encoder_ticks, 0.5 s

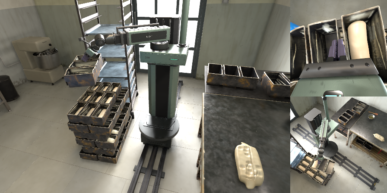R joints 55 20 20 -16 -46 -157, 342 -489 1058, 23 -69 -69, -95 -31 0, 3. Torso joints 715. Camera 1349 276 1484, -80 -25 -54, -28 96 -3
2679,20,20,1862,1523,265,3,715

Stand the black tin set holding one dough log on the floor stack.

2834,25,25,1900,1537,210,0,715
